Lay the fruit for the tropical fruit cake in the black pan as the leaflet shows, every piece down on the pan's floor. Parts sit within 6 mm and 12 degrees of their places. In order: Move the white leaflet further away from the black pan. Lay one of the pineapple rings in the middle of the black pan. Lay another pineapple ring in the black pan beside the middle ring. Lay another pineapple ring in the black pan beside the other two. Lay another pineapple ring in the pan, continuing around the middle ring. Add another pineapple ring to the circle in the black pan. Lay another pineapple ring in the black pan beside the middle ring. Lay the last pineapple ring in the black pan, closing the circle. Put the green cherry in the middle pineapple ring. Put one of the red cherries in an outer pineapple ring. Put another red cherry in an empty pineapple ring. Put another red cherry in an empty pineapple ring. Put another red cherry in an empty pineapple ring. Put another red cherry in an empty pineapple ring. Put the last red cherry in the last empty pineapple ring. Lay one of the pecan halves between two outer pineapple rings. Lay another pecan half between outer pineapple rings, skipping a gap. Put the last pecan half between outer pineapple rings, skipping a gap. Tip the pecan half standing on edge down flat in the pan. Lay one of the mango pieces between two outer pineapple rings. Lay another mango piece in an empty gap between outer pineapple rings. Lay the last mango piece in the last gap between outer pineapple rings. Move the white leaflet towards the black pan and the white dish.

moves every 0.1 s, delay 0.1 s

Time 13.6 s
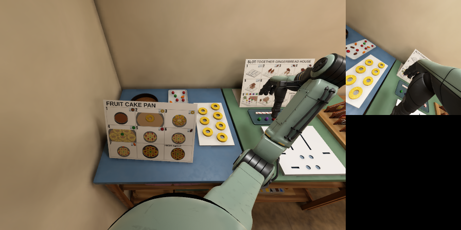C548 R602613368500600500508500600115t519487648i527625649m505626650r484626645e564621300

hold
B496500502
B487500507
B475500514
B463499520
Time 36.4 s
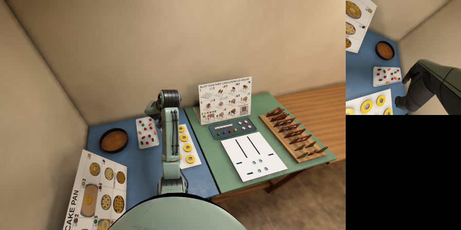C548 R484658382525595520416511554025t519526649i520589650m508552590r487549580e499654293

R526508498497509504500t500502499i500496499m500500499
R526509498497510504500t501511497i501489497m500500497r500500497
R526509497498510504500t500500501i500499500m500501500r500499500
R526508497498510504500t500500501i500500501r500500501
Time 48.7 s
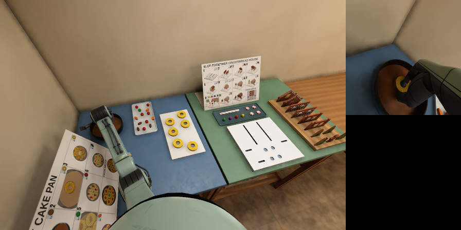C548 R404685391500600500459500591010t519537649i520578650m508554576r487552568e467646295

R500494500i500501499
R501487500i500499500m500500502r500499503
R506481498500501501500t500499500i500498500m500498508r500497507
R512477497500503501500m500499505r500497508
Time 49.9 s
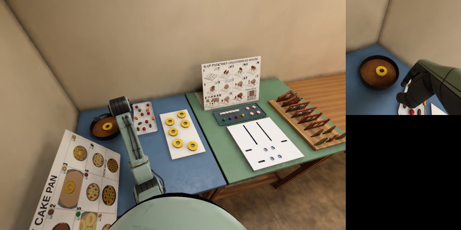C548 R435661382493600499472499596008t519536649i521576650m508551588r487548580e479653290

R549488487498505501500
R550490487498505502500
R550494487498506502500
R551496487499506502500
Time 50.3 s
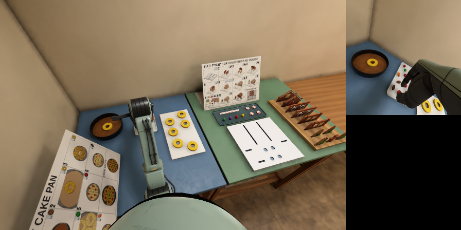C548 R457656376489599498480499598009t519536649i521576650m508552590r487548580e488657287

R551499486499506502500
R551502486499506502500
R551504486499506502500
R550507486499506502500
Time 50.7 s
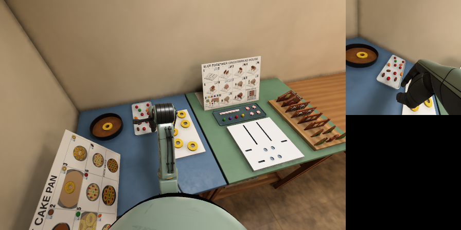C548 R476655370485599499488499599009t519536649i521576650m508552590r487548580e498660280

R549510487499505502500
R549512487499505502500
R549514487499506502500
R548516486499506502500
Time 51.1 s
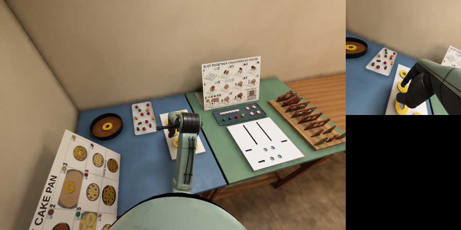C548 R498659364481598500496499600009t519536649i521576650m508552590r487548580e505663272

R546518487500506502500
R545520488500506502500
R540520489499505501500
R533519490500504501500
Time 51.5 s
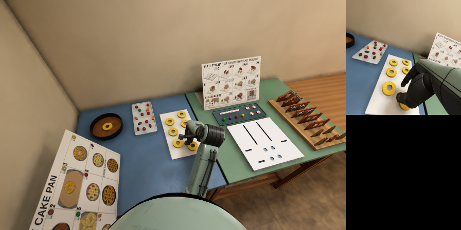C548 R518667358477597502505500600009t519536649i521576650m508552590r487548580e510665264

R523517493500503500500
R514515496
R506508499500501500500
hold
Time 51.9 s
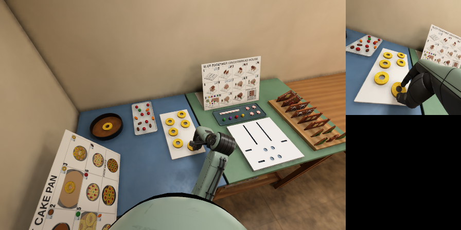C548 R530675355476597502509500600009t519536649i521576650m508552590r487548580e510666259

R500500500
hold
hold
R498507500t500498500i500502500
R497515500
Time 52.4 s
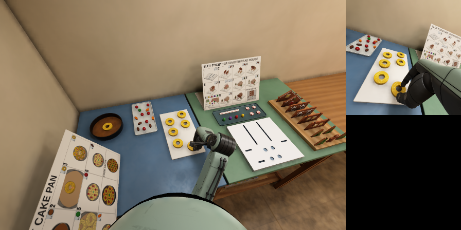C548 R530676355475597503510500600009t519536649i521576650m508552590r487548580e510666259

R498518500
R499517501
R500513500
R500508500
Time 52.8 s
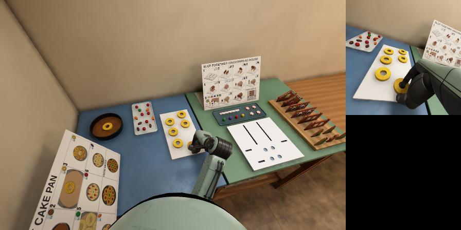C548 R529683355475597502510500600011t519535649i521578650m508552590r487548580e508667255

hold
R500501500
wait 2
Rt500504500i500496500
Rt500505500i500495500
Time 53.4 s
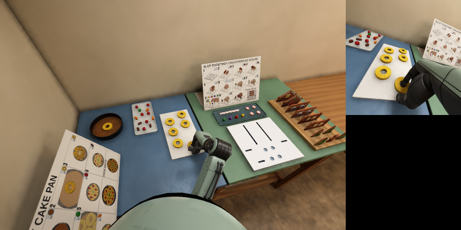C548 R529684355475597502510500600011t519535649i521578650m508552590r487548580e508667255

Rt500505500i500494500
Rt500506500i501494500
Rt500507500i501494500
Rt500508499i501494500
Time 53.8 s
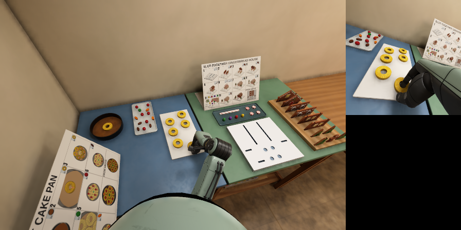C548 R529684355475597502510500600007t519536649i521572651m508552590r487548580e508667255

Rt500506498i500497499
Rt501511497i501493497m500500498r500500498
Rt501516495i502488495m500499496r500500496
Rt501517495i502488496
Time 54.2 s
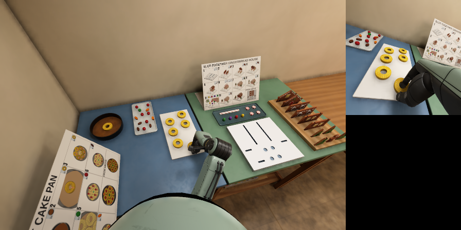C548 R529684355475597502510500600004t519537650i521569650m508552589r487548579e508667255

R500498501i502488496m500500496r500500496
R500492501m500500496r500500497
R496486502t501512496i502489496m500500496r500500497
R490482503t501508498i501493498m500500496r500501497
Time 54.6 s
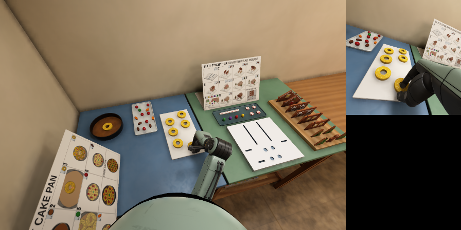C548 R529683355475597502510500600002t519539649i522569650m508552584r487548574e508667255

R480483506t501507498i501494498m500500496r500501497
R469488510i501493498
R459493513t501509498i502491497m500501497r500501498
R453496515t501510498i502490497r500501498
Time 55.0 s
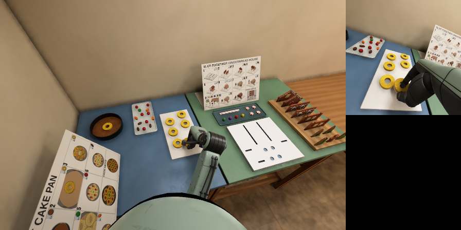C548 R522677357476597502510500600002t519539649i521570650m508552580r487549571e507666258

R451496516t501512497i502489496m500501498r500501498
R450497516t501513497i501488496m500501498r500501498
R450498516t502514496i502486495
R450498516r500501499
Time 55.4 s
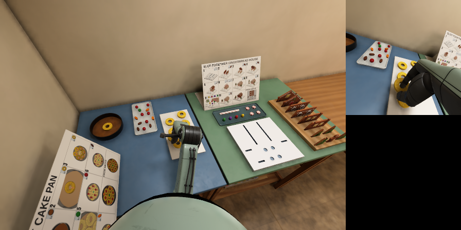C548 R499674365476597502510500600003t519539649i522569650m508553577r487551568e504666261

R450497516t501514496
R450498516i502487496
R450498516
R450498515
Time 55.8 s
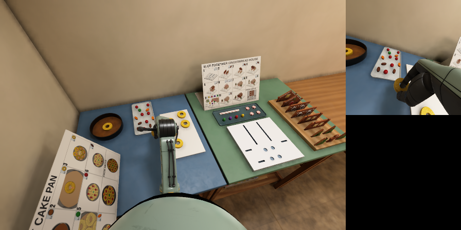C548 R476674372476597502510500600002t520540649i522569650m508554576r487552567e498664268

R450497516
R450498516
R450498516
R450498516
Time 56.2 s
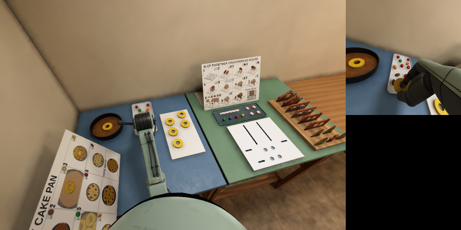C548 R454673379476597502510500600002t519540649i522569650m508554576r487552567e490661276

R450498516
R450498516
R450498516
R451497516
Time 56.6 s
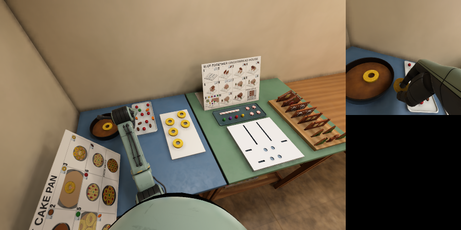C548 R431672387476597502510501600002t519540649i522569650m508554576r487552567e480656286

R451498516
R450499516
R453501515
R459503514
